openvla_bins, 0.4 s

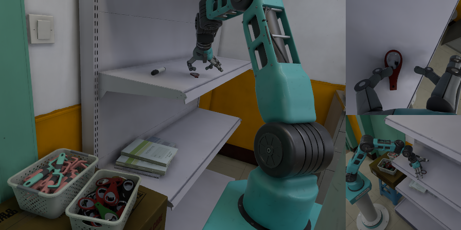R 119 -194 1100, -1 61 79, 100 -7 6, 39, tips 0 -28 108, 19 86 109, 0 26 110, -19 86 109. Camera 1299, 10 -94 -34

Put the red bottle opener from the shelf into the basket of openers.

118 134 111 74 130 138 93 128 128 128 128 128 128 128 128 128 128 128 128
